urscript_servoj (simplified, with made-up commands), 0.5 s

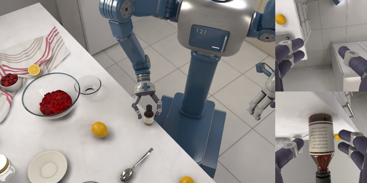R joints 123 19 141 -33 69 -112, 485 -161 947, 76 41 -50, -47 88 0, 58, tips 0 -38 145, 12 37 146, -12 37 146. L joints 161 0 84 0 -76 -42, 545 225 1241, -1 0 -100, -75 67 0, 58, tips 0 38 146, 12 -37 146, -12 -37 146. Torso joints 771. Camera 1126 28 1887, -61 -23 -76, -34 94 0
right: servoj([2.1531, 0.3362, 2.4522, -0.5791, 1.2048, -1.9578])
right: rq_move(138)
right: set_thumb([0.000, -0.038, 0.145])
right: set_index([0.012, 0.037, 0.146])
right: set_middle([-0.012, 0.037, 0.146])
left: servoj([2.8145, 0.0014, 1.4735, 0.0018, -1.3290, -0.7309])
left: rq_move(138)
left: set_thumb([0.000, 0.038, 0.146])
left: set_index([0.012, -0.037, 0.146])
left: set_middle([-0.012, -0.037, 0.146])
set_torso([0.771])

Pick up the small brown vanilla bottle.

right: servoj([2.1644, 0.3482, 2.4580, -0.5810, 1.1941, -1.9652])
right: rq_move(171)
right: set_thumb([0.000, -0.029, 0.145])
right: set_index([0.012, 0.028, 0.146])
right: set_middle([-0.012, 0.028, 0.146])
left: servoj([2.8145, 0.0043, 1.4744, 0.0014, -1.3246, -1.2753])
left: rq_move(139)
left: set_thumb([0.000, 0.038, 0.145])
